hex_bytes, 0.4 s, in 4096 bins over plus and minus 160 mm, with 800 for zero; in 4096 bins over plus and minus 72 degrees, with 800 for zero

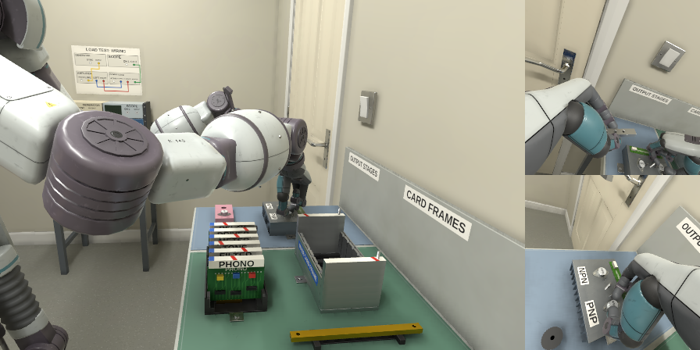R 88 363 853, -8 99 -7, 56 10 82, 5, tips 24 39 133, 27 73 136, 9 56 78. L 36 224 1078, 31 58 -76, -92 -1 -39, 1, tips 22 -42 153, 24 -70 155, 8 -56 78. Base. Camera 407, 1 28 96, 100 -4 0

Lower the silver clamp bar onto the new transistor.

8008027EE800800800FFF8008008008008008008008008008038027FE800800800FF9800800800800800800800800800800800800
